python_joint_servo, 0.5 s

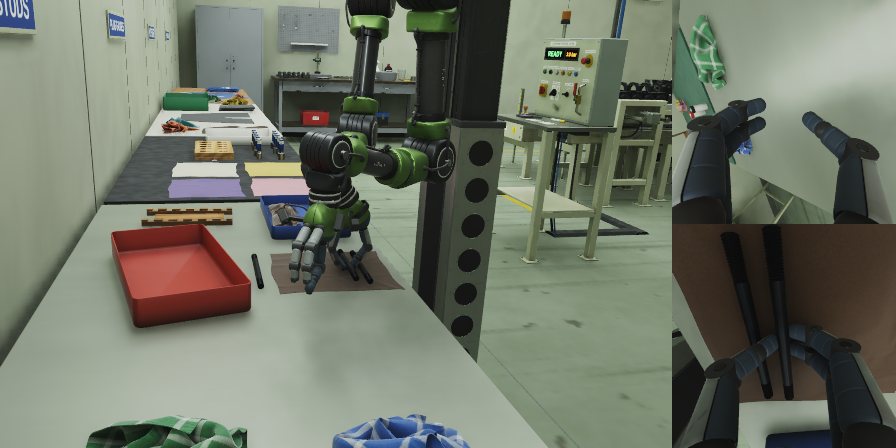R joints -63 10 80 36 -106 70, 215 182 838, 2 0 -100, 100 -2 2, 8, tips 0 -14 144, 12 12 146, -12 12 146. L joints 36 -13 118 0 -105 24, 363 475 920, 32 56 -77, -38 -67 -64, 40, tips 0 29 145, 12 -28 146, -12 -28 146. Torso joints 717. Base. Camera 526 1438 1316, -21 -94 -29, -98 21 4
right.servo_j([-1.105, 0.182, 1.399, 0.632, -1.854, 1.218])
right.gripper.move(0.008)
right.move_thumb(0.000, -0.014, 0.144)
right.move_index(0.012, 0.012, 0.146)
right.move_middle(-0.012, 0.012, 0.146)
left.servo_j([0.637, -0.221, 2.054, -0.001, -1.834, 0.415])
left.gripper.move(0.040)
left.move_thumb(0.000, 0.029, 0.145)
left.move_index(0.012, -0.028, 0.146)
left.move_middle(-0.012, -0.028, 0.146)
torso.move(0.717)
base.move(0.000, 0.000, 0.000)

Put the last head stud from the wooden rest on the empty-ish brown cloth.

right.servo_j([-1.105, 0.182, 1.399, 0.633, -1.855, 1.219])
right.gripper.move(0.011)
right.move_thumb(0.000, -0.015, 0.144)
right.move_index(0.012, 0.013, 0.146)
right.move_middle(-0.012, 0.013, 0.146)
left.move_thumb(0.000, 0.030, 0.145)
